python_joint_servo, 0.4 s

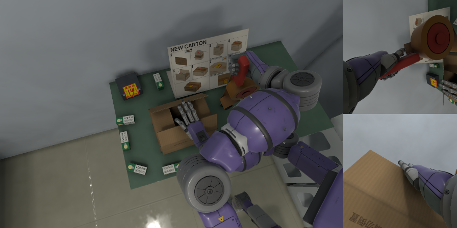R joints 76 4 -81 99 -24 -89 84, 548 122 211, 67 7 -74, 74 -4 67, 30, tips 58 104 72, 27 143 97, 4 153 102, -18 145 98. L joints 139 10 -88 88 56 -94 15, 577 2 490, 47 66 -58, -79 61 5, 0, tips 65 -96 79, 22 -45 81, 5 -42 73, -12 -44 68. Torso joints 464. Base. Camera 351 280 987, 32 -15 -94, -41 -91 0
right.servo_j([1.331, 0.075, -1.418, 1.725, -0.412, -1.552, 1.472])
right.gripper.move(0.030)
right.move_thumb(0.058, 0.104, 0.072)
right.move_index(0.027, 0.143, 0.097)
right.move_middle(0.004, 0.153, 0.102)
right.move_ring(-0.018, 0.145, 0.098)
left.servo_j([2.420, 0.174, -1.539, 1.528, 0.972, -1.638, 0.258])
left.gripper.move(0.000)
left.move_thumb(0.065, -0.096, 0.079)
left.move_index(0.022, -0.045, 0.081)
left.move_middle(0.005, -0.042, 0.073)
left.move_ring(-0.012, -0.044, 0.068)
torso.move(0.464)
base.move(0.000, 0.000, 0.000)

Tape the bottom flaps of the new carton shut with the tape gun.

right.servo_j([1.327, 0.080, -1.406, 1.622, -0.326, -1.462, 1.490])
right.move_thumb(0.055, 0.103, 0.076)
right.move_index(0.026, 0.144, 0.097)
left.servo_j([2.400, 0.154, -1.570, 1.544, 0.949, -1.633, 0.299])
left.move_thumb(0.065, -0.096, 0.080)
left.move_index(0.022, -0.044, 0.076)
left.move_middle(0.005, -0.044, 0.068)
left.move_ring(-0.012, -0.045, 0.064)
